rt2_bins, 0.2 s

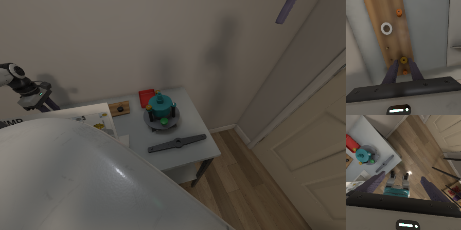R 439 -31 1335, 0 0 -100, 0 -100 0, 128. L 119 788 889, 1 -1 -100, -66 -75 0, 37. Base. Head 35 48. Camera 135 45 1364, 55 38 -74, 57 -82 0

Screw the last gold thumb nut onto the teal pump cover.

0 128 128 128 128 128 128 0 127 127 123 129 129 128 182 128 128 128 128 128
